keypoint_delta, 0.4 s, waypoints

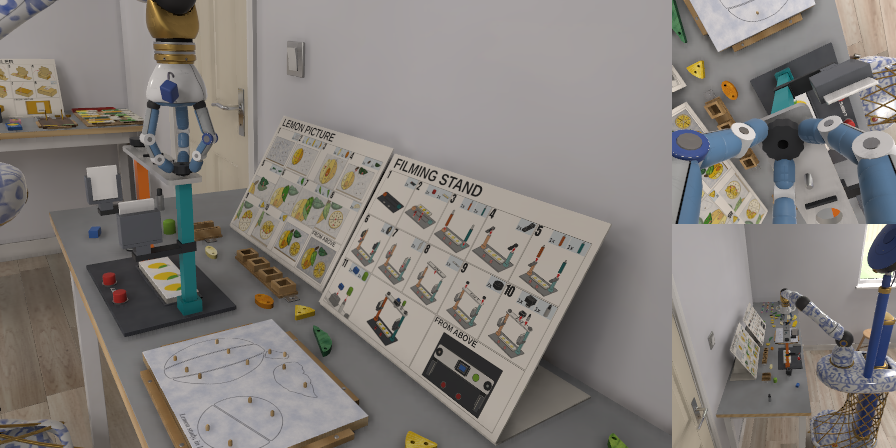R -232 208 855, 1 100 -3, -93 2 36, 28, tips 0 -23 146, 19 10 146, -18 11 145. Base. Camera 476, 1 33 94, 100 -4 0

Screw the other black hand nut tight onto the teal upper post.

R500499499507500499494500503t500496500i503502501m497502500 B500500500
